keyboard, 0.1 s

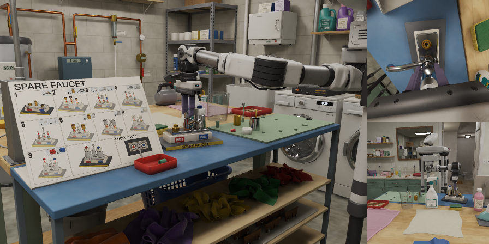R 20 223 1230, 0 100 0, -55 0 83, 32. Base. Camera 1208, 0 21 98, 100 -1 0

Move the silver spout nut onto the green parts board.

> x32
